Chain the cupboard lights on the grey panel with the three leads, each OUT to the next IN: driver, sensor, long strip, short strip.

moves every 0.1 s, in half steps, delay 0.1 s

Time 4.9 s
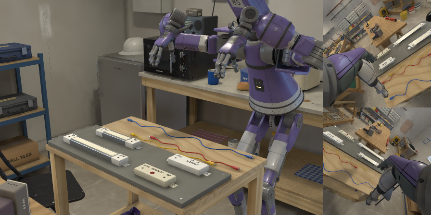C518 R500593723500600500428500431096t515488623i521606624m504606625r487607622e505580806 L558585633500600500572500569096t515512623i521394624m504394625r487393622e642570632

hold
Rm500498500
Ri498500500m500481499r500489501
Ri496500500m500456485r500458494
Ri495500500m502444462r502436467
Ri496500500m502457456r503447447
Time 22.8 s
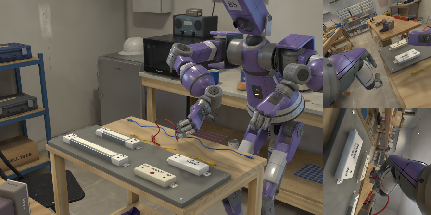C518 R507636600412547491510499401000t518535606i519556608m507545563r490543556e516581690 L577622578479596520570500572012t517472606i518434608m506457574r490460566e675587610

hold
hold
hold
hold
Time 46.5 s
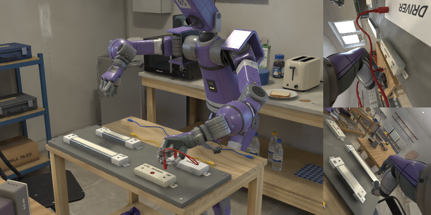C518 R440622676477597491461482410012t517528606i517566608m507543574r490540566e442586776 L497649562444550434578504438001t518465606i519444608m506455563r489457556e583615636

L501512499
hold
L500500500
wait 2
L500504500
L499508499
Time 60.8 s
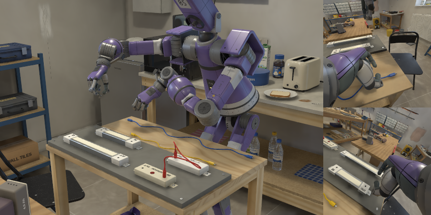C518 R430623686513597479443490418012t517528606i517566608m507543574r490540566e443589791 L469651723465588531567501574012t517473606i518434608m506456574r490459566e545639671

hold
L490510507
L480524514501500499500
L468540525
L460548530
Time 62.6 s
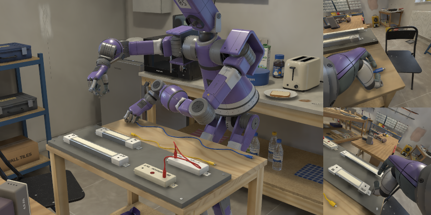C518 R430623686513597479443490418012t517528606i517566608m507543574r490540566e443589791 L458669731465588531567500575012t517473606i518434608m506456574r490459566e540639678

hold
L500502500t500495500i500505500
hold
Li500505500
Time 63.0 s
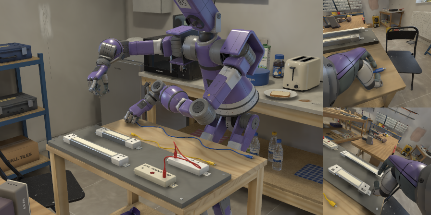C518 R430623686513597479443490418012t517528606i517566608m507543574r490540566e443589791 L458669731465588532566500575008t517469606i518437608m506456574r490459566e540640678

Li501505500
Lt500499500i501505500
Lt500499500i501505500
Lt500497500i500505500
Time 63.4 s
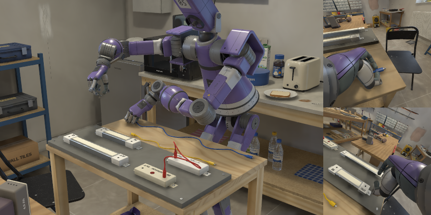C518 R430623686513597479443490418012t517528606i517566608m507543574r490540566e443589791 L458669731465588532566500575003t517467606i519442608m506456574r490459566e540640678

Lt500496500i500505500
L501502501t500501500i500501500
Lt501498498i501502498m500500499
L500504500t501496497i501505496m500500497r500500497
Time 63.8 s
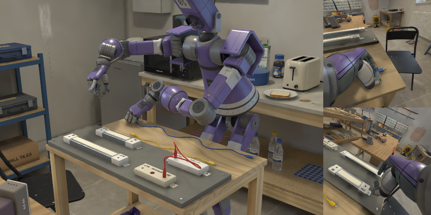C518 R430623686513597479443490418012t517528606i517566608m507543574r490540566e443589791 L458669731465588532566500575001t517467607i519444608m506456574r490459566e541640678

L500504500t501494497
Lm500500497
Lt500495498m500500497r500500497
Li501506497m500500497
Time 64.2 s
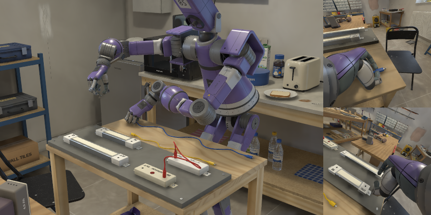C518 R430623686513597479443490418012t517528606i517566608m507543574r490540566e443589791 L458670731465588532566500575000t518466606i519444608m507456570r490459562e541640678

L500504500t500494498m500500497r500500497
Lm500500497r500500497
Lm500500497
Lm500500497r500499497
hold
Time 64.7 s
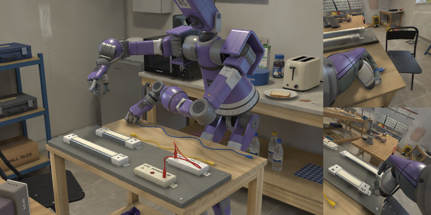C518 R430623686513597479443490418012t517528606i517566608m507543574r490540566e443589791 L458670731464588532566500575000t518466606i519444608m507456565r490459557e541640678

Lm500499497
Lr499499499
hold
L500500500t500491496i502509495
L500494500t500490495i502511494r500499500
L499480496499500499500t500489495e489488491
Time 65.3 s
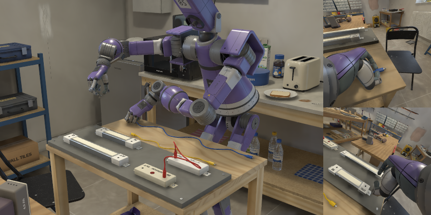C518 R430623686513597479443490418012t517528606i517566608m507543574r490540566e443589791 L458670731465588532566500575001t518465606i519444608m507455563r489458556e541640678

L500464489496502499500t500493497i501508496e478468477
L503450472492504494500t500496498i500506497r500500499e474454464
L507440452485504490500e478450460
L508432434479506487500t501495497e482446456
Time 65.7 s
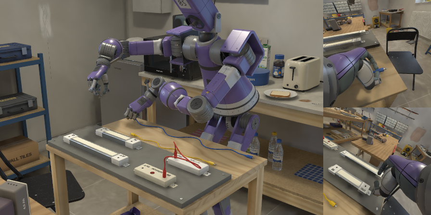C518 R430622686513597479443490418012t517528606i517566608m507543574r490540566e443589791 L458662727468590528568501574001t517466606i519444608m507455563r490457556e536632672

L508430422475508485500t500495498
L511438414473510484500
L513446410472510483500
L513454404473510481500e509442446
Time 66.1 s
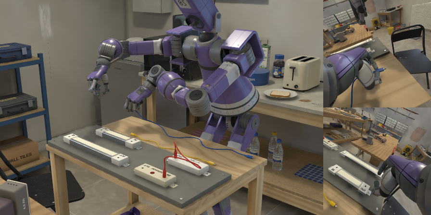C518 R430623686513597479443490418012t517528606i517566608m507543574r490540566e443589791 L461649710478597513572507569001t517466606i519444608m507455563r490457555e535621662

L512460403475508483500e514442448
L513462398473508484500
L513464401473508484500
L514464403473510484500
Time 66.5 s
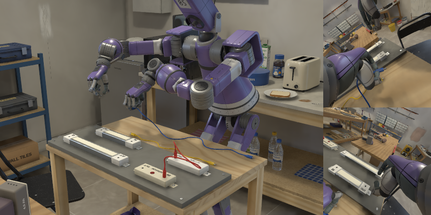C518 R430623686513597479443490418012t517528606i517566608m507543574r490540566e443589791 L464640689490599495578511562001t517466606i519444608m507455563r490457555e539610651

L513466404473510484500
L513466401473508484500e528448462
L513466401473508484500i501506496
L516470398472508483500
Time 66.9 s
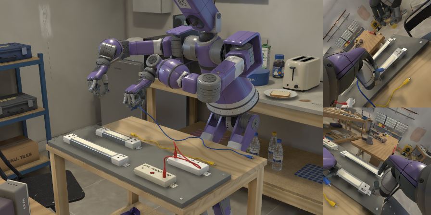C518 R430623686513597479443490418012t517528606i517566608m507543574r490540566e443589791 L467633668501597477583513555001t517466606i519444608m507455563r490457555e545600643

L514480403473508484500
L515492400473508484500t501494497i502507495
L515502397473510484500t500495498i501506496
L515508394473510484500t501494497i502507495
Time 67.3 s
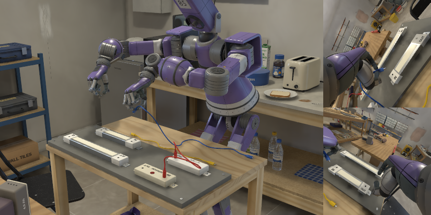C518 R430622686513597479443490418012t517528606i517566608m507543574r490540566e443589791 L470629646510590458587512547001t517466606i519445608m507455563r490457555e553595638

L515510397473508484500t500493497i501508495
L516512396473508484500t501491496i502509494
L516512396473510484500i502510494
L517512394473510484500t501489495i503511493
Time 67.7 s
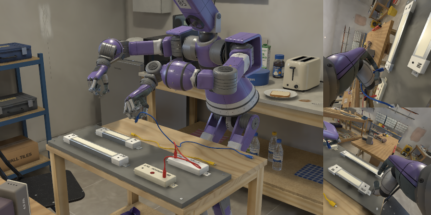C518 R430623686513597479443490418012t517528606i517566608m507543574r490540566e443589791 L474632620517577439592509538001t518466606i520445608m507455563r490457555e560594635

L516512396475510485500
L516514396475510485500e526494492
L517512397473508484500
L516510398473508484500
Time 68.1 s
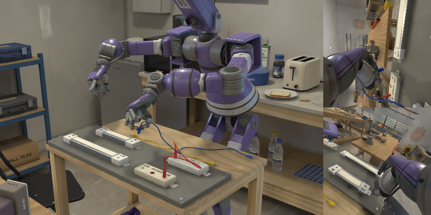C518 R430622686513597479443490418012t517528606i517566608m507543574r490540566e443589791 L477633600520564426595506531001t517466607i519445608m507455563r490457555e564593633

L514512403475510485500
L513510415478508488500
L509508444485506493500
L505504470493504496500
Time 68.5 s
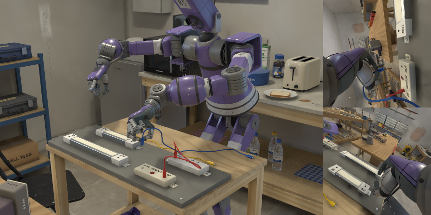C518 R430623686513597479443490418012t517528606i517566608m507543574r490540566e443589791 L480635581522549415597501525001t517466607i519445608m507455563r490457555e566595633

L502502487t501492496i502508495
Lt500495498i501505497
L500502500499500501500
L500500500
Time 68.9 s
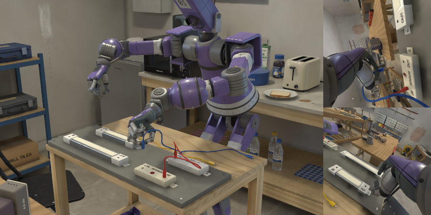C518 R430623686513597479443490418012t517528606i517566608m507543574r490540566e443589791 L480635578521547414597500524001t517466607i519445608m507455563r490457555e566595633

L500500500500500500500
hold
hold
L499520501496500499500
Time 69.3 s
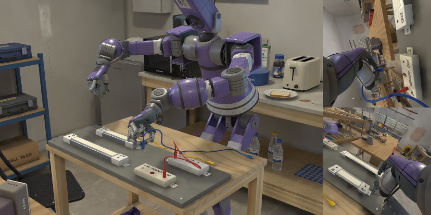C518 R430623686513597479443490418012t517528606i517566608m507543574r490540566e443589791 L480635578521547414597500524001t517466607i519445608m507455563r490457555e566595633

L497540506490500498500e487518507
L496564507485500495500i501506496e480532511
L497566506482500495500e477538514
L497558506483500494500
